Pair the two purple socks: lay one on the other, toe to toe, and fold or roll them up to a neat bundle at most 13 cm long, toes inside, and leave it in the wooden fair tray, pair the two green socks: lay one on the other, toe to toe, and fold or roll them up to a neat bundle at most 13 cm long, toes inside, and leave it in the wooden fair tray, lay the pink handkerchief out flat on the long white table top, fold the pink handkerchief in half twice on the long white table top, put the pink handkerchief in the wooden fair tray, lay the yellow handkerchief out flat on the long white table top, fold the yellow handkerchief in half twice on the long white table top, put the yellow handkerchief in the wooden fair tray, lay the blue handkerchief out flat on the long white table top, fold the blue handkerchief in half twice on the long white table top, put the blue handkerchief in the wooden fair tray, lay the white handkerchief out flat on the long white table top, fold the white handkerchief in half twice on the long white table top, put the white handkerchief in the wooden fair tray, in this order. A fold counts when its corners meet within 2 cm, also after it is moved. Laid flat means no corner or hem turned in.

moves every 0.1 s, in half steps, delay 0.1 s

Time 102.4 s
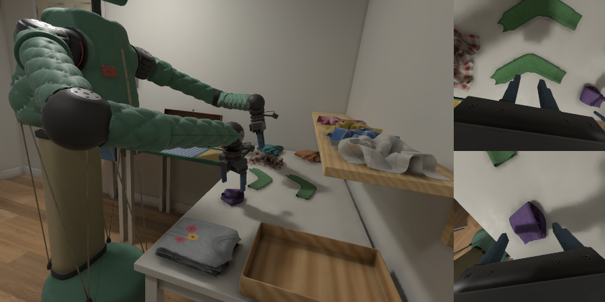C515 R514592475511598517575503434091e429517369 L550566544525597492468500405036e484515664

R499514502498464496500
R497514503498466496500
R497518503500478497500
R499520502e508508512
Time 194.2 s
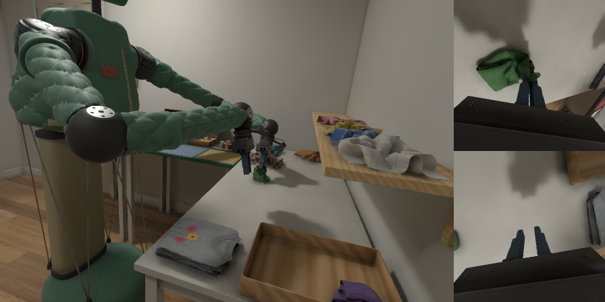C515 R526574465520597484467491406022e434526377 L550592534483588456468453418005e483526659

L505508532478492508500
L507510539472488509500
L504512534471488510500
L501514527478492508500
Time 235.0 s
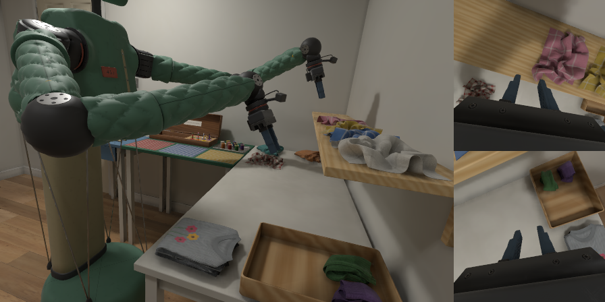C515 R543539438544587478455501411032e429518368 L607501530537593492478500402037e511490627

R515424571503510505500 L492498501500494500500
R514432568503510505500e570456554 L492498501500494500500
R514438568503512505500e568442552 L492500501500492500500
R517446562503510505500e562432547 L492500501498492499500
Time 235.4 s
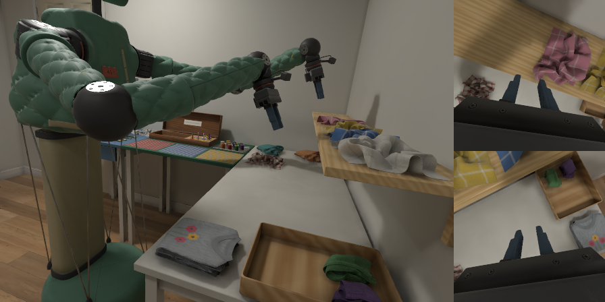C515 R547524453539589477448501415028e443508379 L607501530537593494482500402037e510490628

R521454563507510503500e556438548 L490500500497492497500
R529458559507510501497e552436547 L490500500494490498497
R542462557508512499500e552454557 L488502498494488498500
R554462554510512498500e553474568 L487504500494488498500
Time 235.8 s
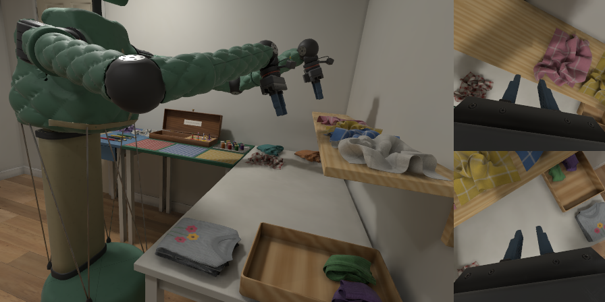C515 R552516467535591478441503419028e454494388 L605502531538592493489497401036e510492629

R565466550510512498500e552484575 L486506499493490497500
R572470545508510499500 L484506500493490497500
R576472543508510499500 L483506499494488498500
R583472541510510498500 L482506501494488498497
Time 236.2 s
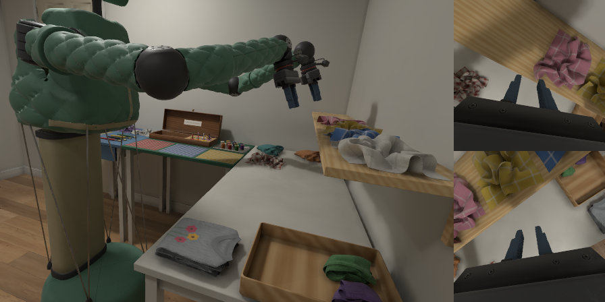C515 R565510476533592480435507424025e461491398 L603504531541591492496493400034e508494631

R588478540508512496500 L480508499493490497500
R582484535508510496500 L482506501493490497500
R551488523505506497500 L487502500
hold
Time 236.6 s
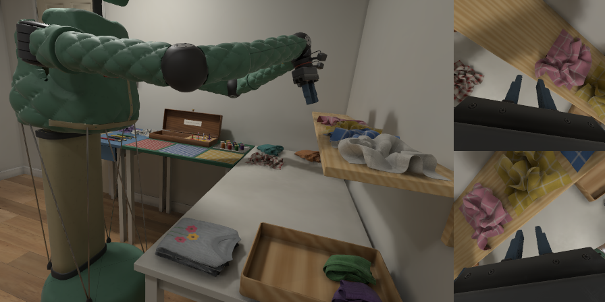C515 R585506486532593484429513431025e471485418 L600507531543590491505488401031e507496635

R498496493 L495496493500500500500
hold
hold
hold
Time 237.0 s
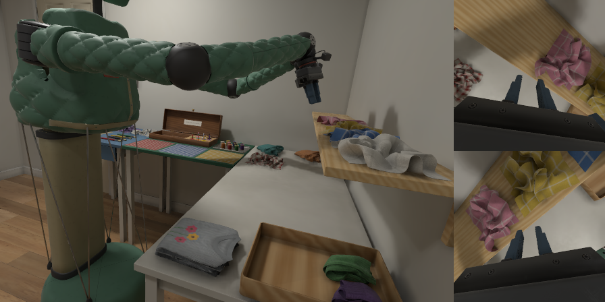C515 R586505485533593484429514431025e471486417 L600507531543590491505488401031e507497635

R499500502 L499498504
R497500500 L499498504
hold
hold
